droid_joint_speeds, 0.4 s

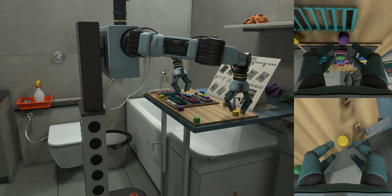R joints 83 53 -93 86 -94 81 -116, 526 -295 55, 0 0 -100, 87 -50 0, 40, tips 19 -28 131, 19 28 131, -19 28 131, -19 -27 131. L joints 90 50 -106 106 -78 55 49, 457 110 64, 0 -42 -91, 100 0 0, 40, tips 19 28 131, 19 -28 131, -19 -28 131, -19 28 131. Torso joints 724. Base. Camera -218 -1133 380, 33 91 -26, 94 -34 0

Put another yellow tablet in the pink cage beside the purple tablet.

[0.00, 0.00, 0.00, 0.00, 0.00, 0.00, 0.00, 0.64, 0.000, 0.000, 0.000, 0.000, 0.000, 0.000, 0.000, 0.000, 0.000, 0.000, 0.000, 0.000, -0.10, -0.03, -0.04, -0.07, -0.06, -0.09, -0.02, 0.75, 0.000, -0.019, 0.000, 0.000, 0.013, 0.000, 0.000, 0.012, 0.000, 0.000, -0.012, 0.000, 0.000, 0.000, 0.000, 0.000]
